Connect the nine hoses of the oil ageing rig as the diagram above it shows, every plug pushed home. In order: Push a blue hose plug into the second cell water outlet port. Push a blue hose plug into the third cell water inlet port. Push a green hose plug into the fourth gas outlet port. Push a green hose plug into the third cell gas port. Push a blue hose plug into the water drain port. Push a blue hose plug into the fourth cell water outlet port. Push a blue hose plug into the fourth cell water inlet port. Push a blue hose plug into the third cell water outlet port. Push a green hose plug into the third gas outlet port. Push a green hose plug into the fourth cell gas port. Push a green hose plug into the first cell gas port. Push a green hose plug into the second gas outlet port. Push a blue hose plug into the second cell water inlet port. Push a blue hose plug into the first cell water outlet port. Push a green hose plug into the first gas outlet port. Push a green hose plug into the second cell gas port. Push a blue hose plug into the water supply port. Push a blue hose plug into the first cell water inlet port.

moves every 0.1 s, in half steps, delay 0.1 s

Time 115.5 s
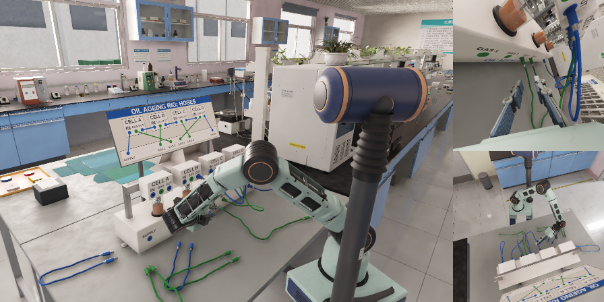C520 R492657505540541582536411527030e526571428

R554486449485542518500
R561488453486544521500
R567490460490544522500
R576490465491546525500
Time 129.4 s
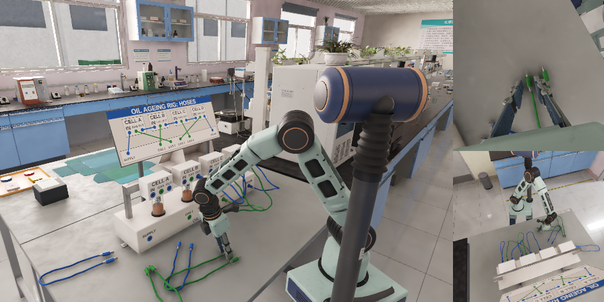C520 R504675469525595518557500418030e548551433

hold
hold
R500508500501500498490
R500506500500500500490
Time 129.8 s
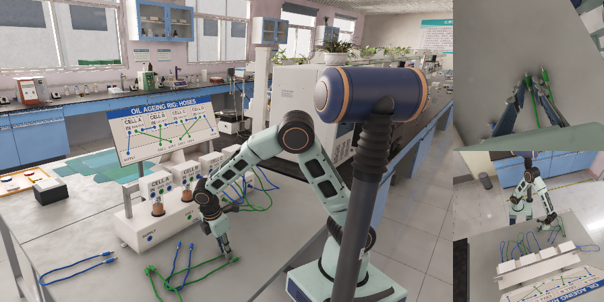C520 R504675469525595517557500417020e548551433

R500506500500500500492
R500506500500500500493
R500506500500500500493
R500506500500500500493
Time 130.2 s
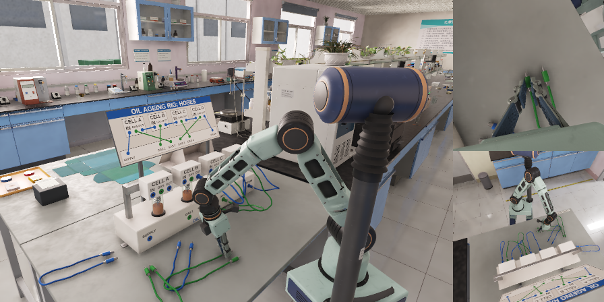C520 R504675469525595518557500418013e548551432

hold
hold
R499480497497500501500
R497452497494500504500
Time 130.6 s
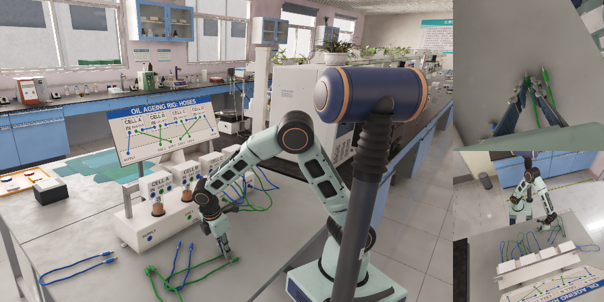C520 R504675469525595517557500418012e548551432

R498418499490500509500
R498398499485500514500
R498390499479500518500
R497388501476500519500
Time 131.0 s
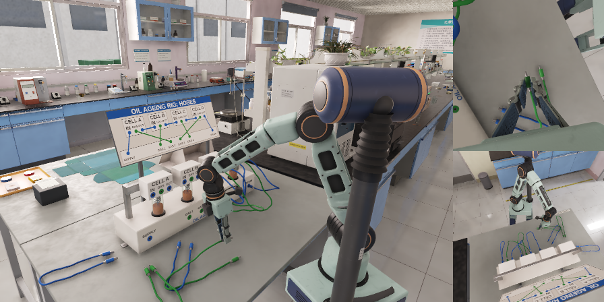C520 R504657469517598509557498418012e560544435

R499390502476500521500
R499388502472500524500
R499388502470500525500
R497388503470500525500
